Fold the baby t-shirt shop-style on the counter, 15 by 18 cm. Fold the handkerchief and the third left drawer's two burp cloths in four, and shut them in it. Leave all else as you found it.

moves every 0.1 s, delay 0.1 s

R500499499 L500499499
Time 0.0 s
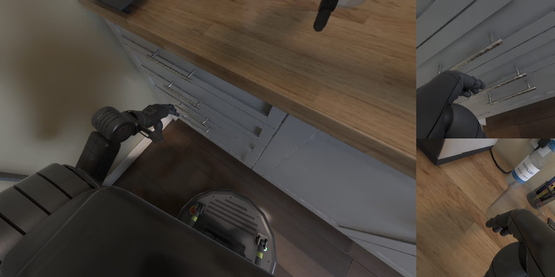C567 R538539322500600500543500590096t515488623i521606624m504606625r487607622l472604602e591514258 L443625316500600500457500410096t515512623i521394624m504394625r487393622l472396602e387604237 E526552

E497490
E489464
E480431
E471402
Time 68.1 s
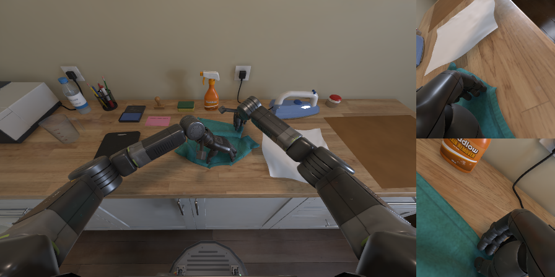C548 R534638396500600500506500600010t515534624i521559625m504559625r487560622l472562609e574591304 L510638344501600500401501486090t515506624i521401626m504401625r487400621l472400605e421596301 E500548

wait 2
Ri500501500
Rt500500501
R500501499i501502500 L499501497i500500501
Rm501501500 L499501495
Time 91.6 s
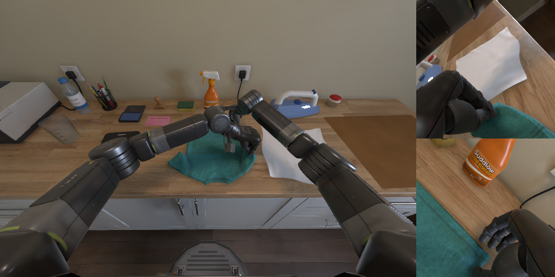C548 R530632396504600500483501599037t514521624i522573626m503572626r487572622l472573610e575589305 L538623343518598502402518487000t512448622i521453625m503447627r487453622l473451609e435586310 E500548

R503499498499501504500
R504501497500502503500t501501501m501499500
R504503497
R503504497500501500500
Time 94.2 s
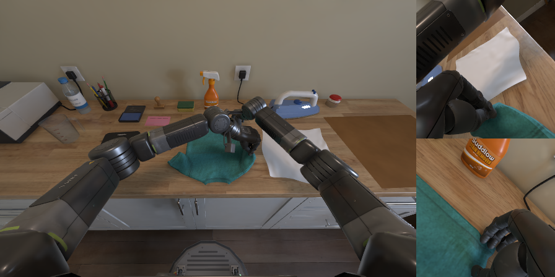C548 R533638395500600500486500599033t515523624i521571625m504571625r487572622l472573610e576592303 L538623343518598502402518487000t512448622i521453625m503447627r487453622l473451609e435586310 E500548

Rt500503500m500499500r500495500l501496500
Rt501510499i500496499m500497499r500494500l501495500
Rt501518496i500492498m500494499
Rt501519495i500490498m500494499r500497500l500497500
Rt501515496i500492498m500494499r500497500l500497500
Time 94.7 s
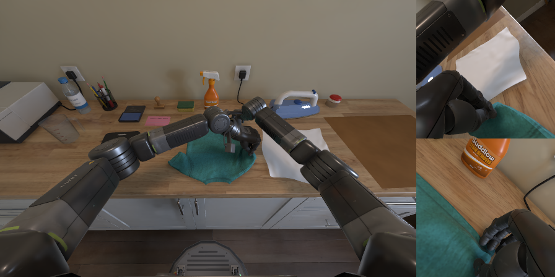C548 R533638395499600500486500599011t516538621i521564624m504565624r487566622l473568610e576592302 L538623343518598502402518487000t512448622i521453625m503447627r487453622l473451609e435586310 E500548

R500502498i500494499m500495500r500496500l500496500
R500502498t500505499i500495499m500496500r500496500l500496500
R500502498t500504499i500495499m500497500r500496500l500496500
R500503498t500505498m500497499r500496500l500496500
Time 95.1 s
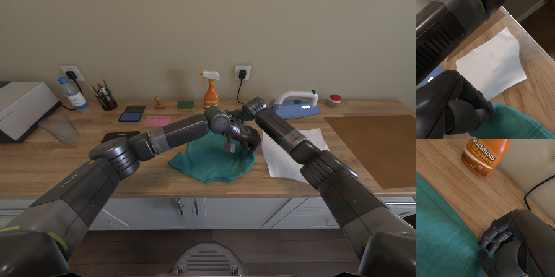C548 R533639395499600500486500599000t517544620i521559623m504560623r487562622l473564610e576592302 L538623343518598503402518487000t512448622i521453625m503447627r487453622l473451609e435586310 E500548

Rt500506498i499495499m500497500
Rm500497500r500498500l500498500
Ri500494499
Rt501508498i500493499m500497500r500498500l500498500
Rt501508497i500493498m500497499
Rt500509497i500493498m500496499r500497500l500497500
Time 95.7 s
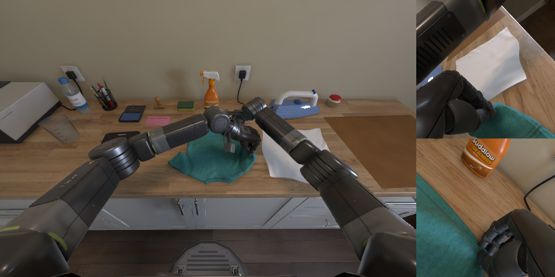C548 R533639395499600500486500599000t517544621i521559624m504557624r487557622l472559610e576592303 L538623344518598503402518487000t512448622i521453625m503447627r487453622l473451609e435586310 E500548

Rt500510496i500492497
hold
Rm501497499
Rr500499500
R499503497l500499500
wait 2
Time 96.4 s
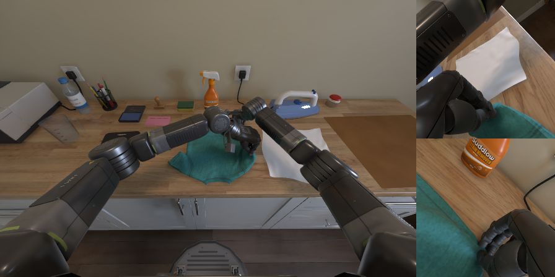C548 R533639395499600500486500599000t517545621i521559624m505555623r487554622l472556610e576592302 L538623344518598502402518487000t512448622i521453625m503447627r487453622l473451609e435586310 E500548

hold
R499498498500501498500
R498497498499501496500
R497494498500501495500i499491497m500497499
R495490499500502495500t500510496
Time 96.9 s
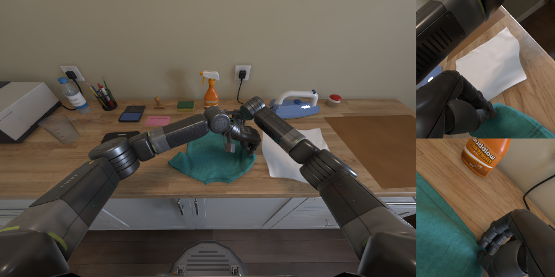C548 R533638395503600500487501599000t517545621i522559624m505555624r487554622l472556610e576592303 L538623343518598502402518487000t512448622i521453625m503447627r487453622l473451609e435586310 E500548

R493488498500502494500
R492487499501502494500r500499500
R492490499501502495500m500497499
R493492499501501496500i499490497
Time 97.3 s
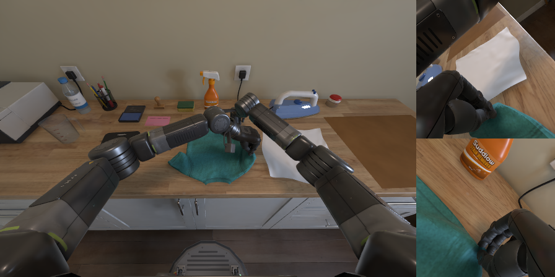C548 R530634395511599500490501599000t517545621i521559624m504555624r487554622l472556610e573590305 L538623343518598503402518487000t512448622i521453625m503447627r487453622l473451609e435586310 E500548

R495496499500501497500
R498497499t501511496l500499500
Rm500497499
Ri500490497r500499500
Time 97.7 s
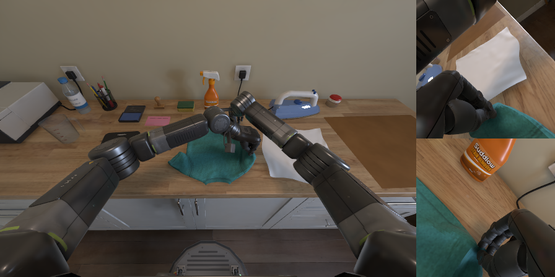C548 R529633394513599500491501600000t517545622i521559625m504554624r487553622l472555610e571589306 L538623343518598502402518487000t512448622i521453625m503447627r487453622l473451609e435586309 E500548

Rt501512495m500496499l500499500
Ri499489497
Ri499489496r500499500l500499500
Rt501513494m500496498l500499500
Ri500488496r500499500
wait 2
Rm501496499l501499500
hold
Rr500499500 L498498499
R498497499t500514494 L495495499500501499500
R496495499501500498500 L491491499501502498500
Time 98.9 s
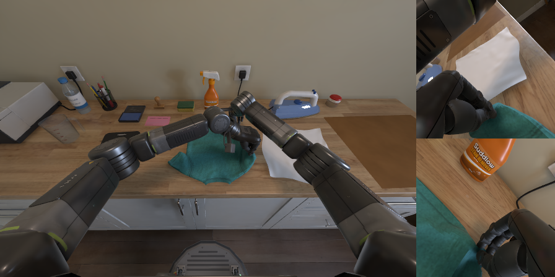C548 R529633395513599500491501600000t517544622i522558625m504553624r487551622l473553610e571589306 L538623343518598502402518487000t512448622i521453625m503447627r487453622l473451609e434586309 E500548

R493492499501500497500m500496498 L486487499501503496500
R491492498501501496500 L481486498500503495500
R489493498501501496500 L475487499500504494500
R488496498501502495500 L471490499500504494500
